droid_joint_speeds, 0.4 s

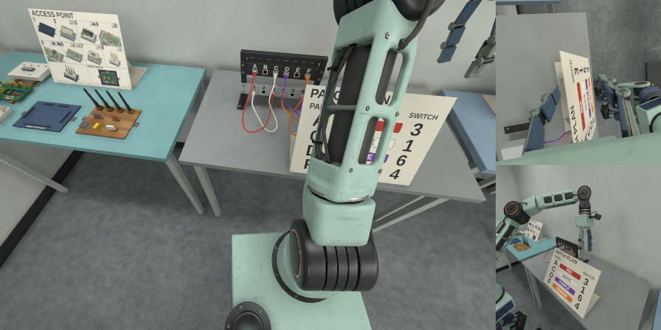R joints 4 41 -70 60 22 97 31, 407 -384 378, -22 -20 -96, -98 6 21, 80. Torso joints 338. Base. Camera -11 131 639, 53 -3 -85, -6 -100 0

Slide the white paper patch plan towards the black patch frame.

[0.03, 0.00, 0.01, -0.01, 0.02, 0.00, -0.01, 0.42, 0.000, 0.000, 0.000, 0.000]
